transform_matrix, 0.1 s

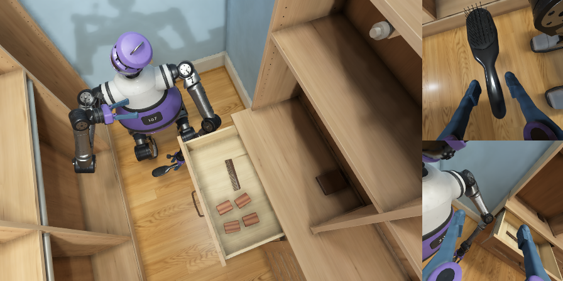R 281 -45 1140, -13 93 -36, 92 24 30, 100. L 315 12 351, 2 -50 -87, -100 -3 -1, 48. Camera 945 117 2107, -37 11 -92, 35 94 -3
right matrix: -0.365 0.922 -0.129 0.281 0.291 0.244 0.925 -0.045 0.885 0.300 -0.357 1.140; gripper: 0.100
left matrix: 0.026 -0.999 0.023 0.315 -0.867 -0.034 -0.497 0.012 0.498 -0.007 -0.867 0.351; gripper: 0.048

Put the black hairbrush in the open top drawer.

right matrix: -0.365 0.922 -0.129 0.281 0.291 0.244 0.925 -0.045 0.884 0.300 -0.358 1.140
left matrix: 0.031 -0.999 0.015 0.314 -0.867 -0.034 -0.497 0.012 0.497 0.002 -0.868 0.350; gripper: 0.008
